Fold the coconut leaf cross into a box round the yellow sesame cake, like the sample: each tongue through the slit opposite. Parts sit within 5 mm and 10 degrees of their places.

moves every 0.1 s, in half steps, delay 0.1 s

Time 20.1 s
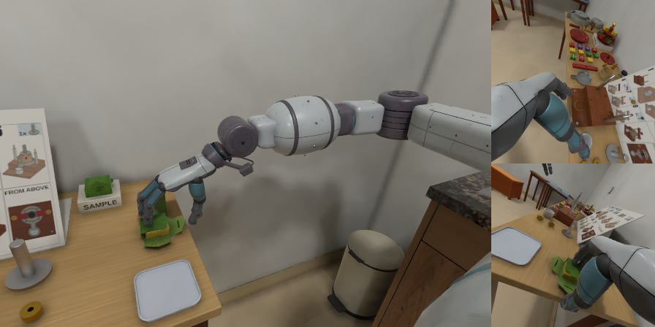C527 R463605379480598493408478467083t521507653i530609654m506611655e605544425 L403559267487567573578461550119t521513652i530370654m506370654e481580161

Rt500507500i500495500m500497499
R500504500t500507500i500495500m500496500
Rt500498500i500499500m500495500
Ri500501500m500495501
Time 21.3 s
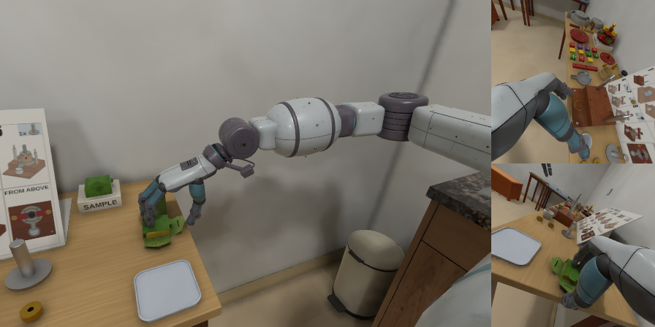C527 R463605379478597492409477467073t521511653i530605654m506605655e605545425 L403559267487567573578461550119t521513652i530370654m506370654e481580161

R503504502500500500500
Rt500502500i500498500
R503504502t500506500i500496500
Rt500508500i500495500m500497499
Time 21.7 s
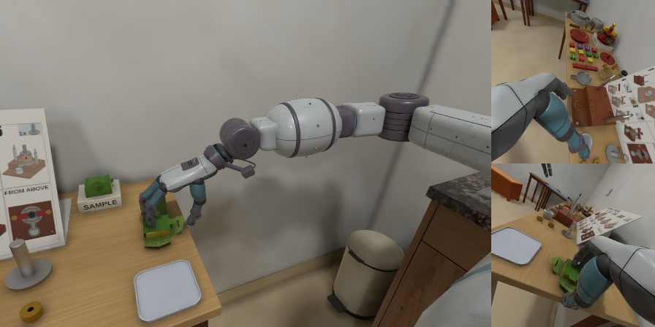C527 R463605379477597492409476467072t521512653i530604654m506605655e606546425 L403559267487567573578461550119t521513652i530370654m506370654e481580161

R502504501t500501500i500500501m500498500
Rt500497500i500502500m500498500
R502502501500500500500t500496500
Rm500498500
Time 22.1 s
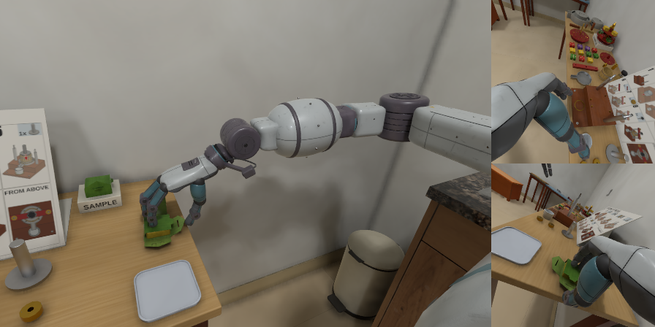C527 R463605379477597492409476467066t521516653i530601655m506604654e606546425 L403559267487567573578461550119t521513652i530370654m506370654e481580161

hold
hold
R497502501500500500500t500498500i500502500m501500500
R496502500t500501500i500499500m500497500
